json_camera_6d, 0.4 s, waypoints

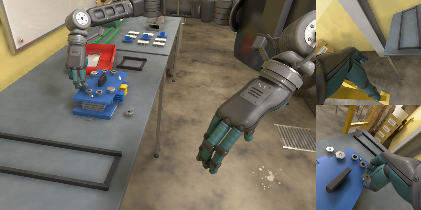R -278 -81 883, -5 82 57, 3 57 -82, 20, tips 14 30 124, 25 67 125, 5 64 124, -10 40 59. L 129 76 443, -5 83 56, 85 -26 46, 96, tips 15 12 123, 21 -106 124, 4 -106 125, -12 -107 122. Base. Camera 533, 5 -83 -56
{"right": {"position": [-0.278, -0.081, 0.883], "rotation": [0.998, 0.021, 0.051, 0.030, 0.567, -0.823], "gripper": 0.020, "thumb": [0.014, 0.030, 0.124], "index": [0.025, 0.067, 0.125], "middle": [0.005, 0.064, 0.124], "ring": [-0.010, 0.040, 0.059]}, "left": {"position": [0.129, 0.076, 0.443], "rotation": [-0.529, -0.500, 0.686, 0.847, -0.259, 0.464], "gripper": 0.096, "thumb": [0.015, 0.012, 0.123], "index": [0.021, -0.106, 0.124], "middle": [0.004, -0.106, 0.125], "ring": [-0.012, -0.107, 0.122]}, "base": [0.000, 0.000, 0.000]}

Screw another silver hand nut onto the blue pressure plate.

{"right": {"position": [-0.277, -0.080, 0.884], "rotation": [0.816, 0.354, -0.457, -0.576, 0.435, -0.691], "gripper": 0.005, "thumb": [0.018, 0.053, 0.116], "index": [0.022, 0.054, 0.122], "middle": [0.005, 0.055, 0.120], "ring": [-0.010, 0.042, 0.056]}, "left": {"position": [0.129, 0.076, 0.443], "rotation": [-0.529, -0.499, 0.686, 0.847, -0.259, 0.464], "gripper": 0.096, "thumb": [0.015, 0.012, 0.123], "index": [0.021, -0.106, 0.124], "middle": [0.004, -0.106, 0.125], "ring": [-0.012, -0.107, 0.122]}, "base": [0.000, 0.000, 0.000]}
